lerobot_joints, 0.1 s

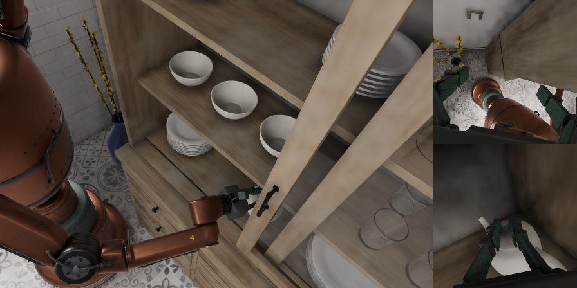R joints 49 26 -27 54 -116 21 -23, 886 -112 151, 86 40 -32, 42 -91 0, 18. L joints 154 17 70 113 38 113 -87, 221 461 643, 43 -15 -89, 35 -88 32, 138. Torso joints 490. Camera 612 -573 1046, 9 59 -80, 100 -1 10
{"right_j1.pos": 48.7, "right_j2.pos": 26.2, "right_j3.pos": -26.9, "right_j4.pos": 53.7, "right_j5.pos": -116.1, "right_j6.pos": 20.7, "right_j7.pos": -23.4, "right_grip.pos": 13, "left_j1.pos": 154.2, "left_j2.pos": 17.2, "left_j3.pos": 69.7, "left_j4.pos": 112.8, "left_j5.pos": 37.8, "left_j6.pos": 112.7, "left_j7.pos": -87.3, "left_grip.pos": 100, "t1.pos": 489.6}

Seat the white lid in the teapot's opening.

{"right_j1.pos": 47.3, "right_j2.pos": 27.2, "right_j3.pos": -26.3, "right_j4.pos": 56.9, "right_j5.pos": -119.0, "right_j6.pos": 21.8, "right_j7.pos": -20.2, "right_grip.pos": 26, "left_j1.pos": 154.3, "left_j2.pos": 17.2, "left_j3.pos": 69.7, "left_j4.pos": 112.8, "left_j5.pos": 37.7, "left_j6.pos": 112.7, "left_j7.pos": -87.3, "left_grip.pos": 100, "t1.pos": 489.5}
